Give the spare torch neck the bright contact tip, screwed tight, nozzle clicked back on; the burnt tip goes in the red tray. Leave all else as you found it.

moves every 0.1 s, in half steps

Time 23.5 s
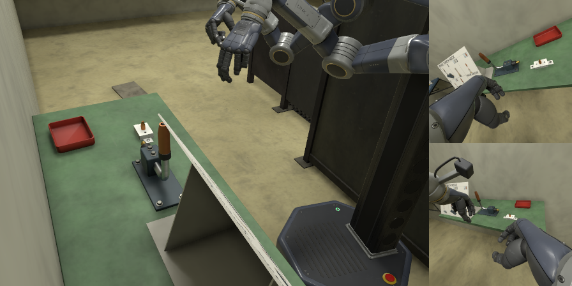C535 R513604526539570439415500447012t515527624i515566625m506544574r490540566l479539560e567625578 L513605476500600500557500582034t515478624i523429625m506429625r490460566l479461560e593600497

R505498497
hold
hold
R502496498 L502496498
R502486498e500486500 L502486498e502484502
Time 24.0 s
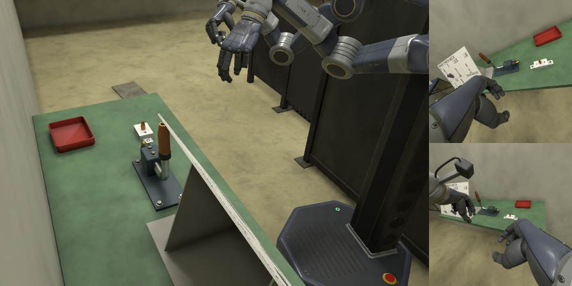C535 R513604526539570439415500447012t515527624i515566625m506544574r490540566l479539560e567625578 L513605476500600500557500582034t515478624i523429625m506429625r490460566l479461560e593600497

R502470498e500470500 L504470499e502468502
R504458499e498458502 L504458499e500458500
R504452499e496456501 L504454499e496454499
R502454498e496456501 L502454498e496456499
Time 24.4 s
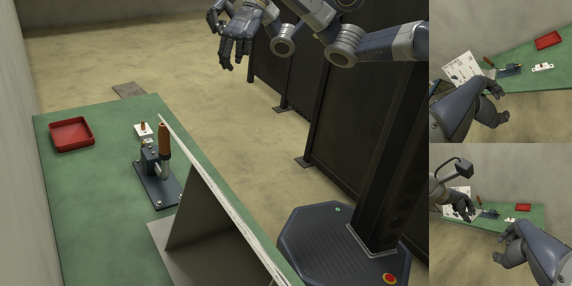C535 R513594526538570439415500447012t515527624i515566625m506544574r490540566l479539560e567617578 L514596476500600500557500582034t515478624i523429625m506429625r490460566l479461560e593592497

R502462498e500462500 L502464498e498462498
R502478498e504474499 L502480498e500474498
hold
hold
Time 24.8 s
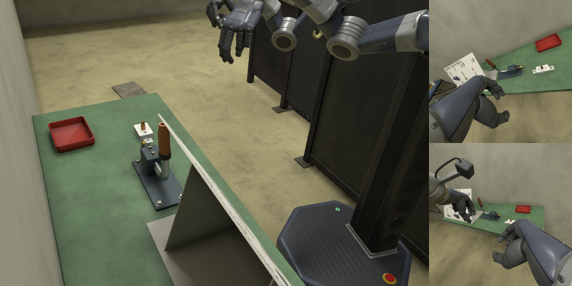C535 R513591526539570439416500446012t515527624i515566625m506544574r490540566l479539560e567612578 L514592476500600500557500582034t515478624i523429625m506429625r490460566l479461560e593586497

hold
hold
hold
B503501502
B511505506
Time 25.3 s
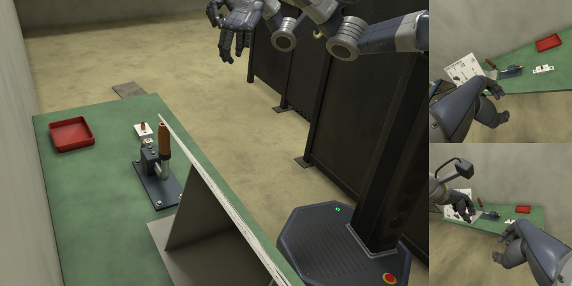C535 R513591525539570439416500446012t515527624i515566625m506544574r490540566l479539560e567612578 L514592476500600500557500583034t515478624i523429625m506429625r490460566l479461560e593586497

R500500498 B522511511
B532516517
R496502489502498500500 B541520522
B547523525
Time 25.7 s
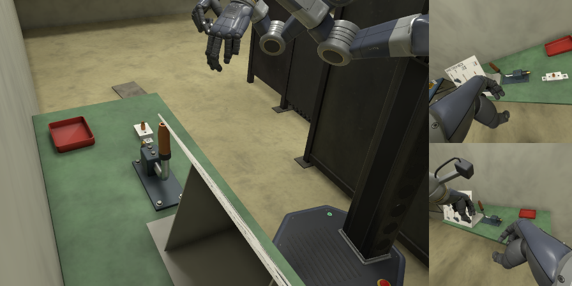C535 R501591509541570442419500442012t515527624i515566625m506544574r490540566l479539560e552612564 L504592460499600500552500585034t515478624i523429625m506429625r490460566l479461560e582586485

B551526527
B552527528
B552526527
B549524526
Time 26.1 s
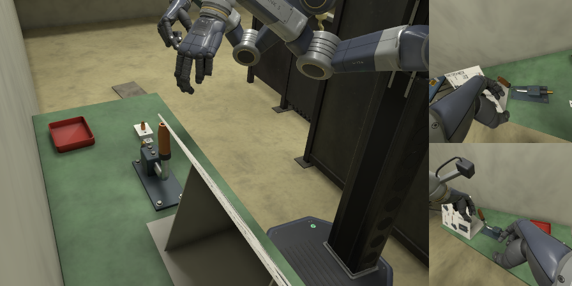C535 R481591480546570446424500435012t515527624i515566625m506544574r490540566l479539560e528612540 L488592431500600500545500589034t515478624i523429625m506429625r490460566l479461560e564586463

B544522524
B536518520
R506496502 B528513515
B518508509
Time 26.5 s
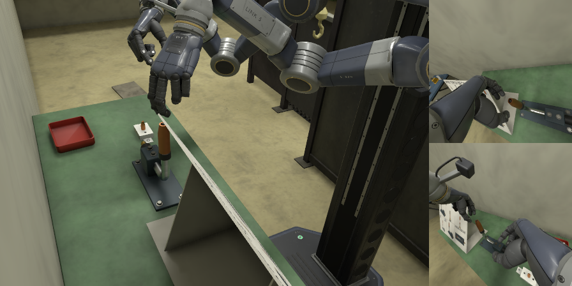C535 R468591457550570449428500430012t515527624i515566625m506544574r490540566l479539560e512612520 L479592409500600500539500592034t515478624i523429625m506429625r490460566l479461560e553586446

B507504504
hold
hold
hold
